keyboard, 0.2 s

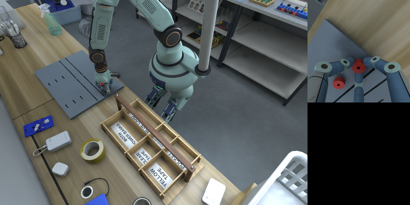R -272 777 728, -1 100 0, -58 0 -81, 20, tips 0 -18 146, 16 9 146, -16 10 146. Base. Camera 810, 0 78 63, 100 0 0

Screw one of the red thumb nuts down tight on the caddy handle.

> r4 x15
